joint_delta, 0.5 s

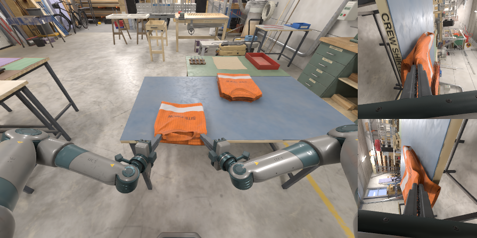R joints 73 45 -121 135 -28 -75 23, 573 -122 837, 89 35 -29, -31 0 -95, 3. L joints 69 40 -116 136 -25 -85 18, 569 101 838, 92 -27 -29, 31 1 95, 4. Torso joints 640. Base. Head 0 43. Camera 138 0 1370, 73 0 -68, 0 -100 0

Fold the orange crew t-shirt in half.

R489501498505487491497499 L489499497505487491498498 B500500500 E500500
